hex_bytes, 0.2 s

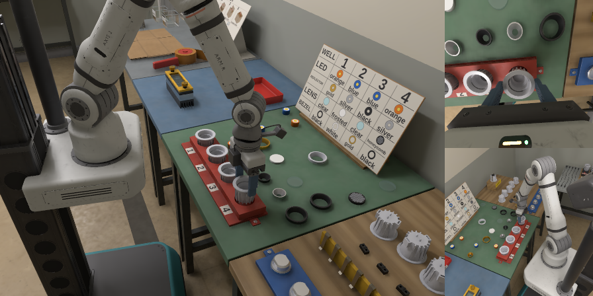R 65 639 741, 0 100 0, 39 0 -92, 66. Base. Camera 727, 0 58 82, 100 -1 0

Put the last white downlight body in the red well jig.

8028018CE80080080072D800800800
